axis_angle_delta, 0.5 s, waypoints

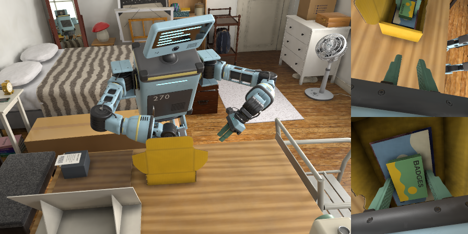R 481 -109 839, -1 -1 -100, 98 -21 -1, 62. L 500 146 979, -13 -63 -76, -98 20 0, 31. Base. Camera 1465 -333 1767, -82 22 -54, 28 96 -3

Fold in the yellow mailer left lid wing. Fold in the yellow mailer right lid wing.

right position: -0.1 0.0 3.9; rotation: 0.78 -0.41 0.47 0.1; gripper: 6.3
left position: 0.0 0.0 0.0
base: 0.0 0.0 0.0
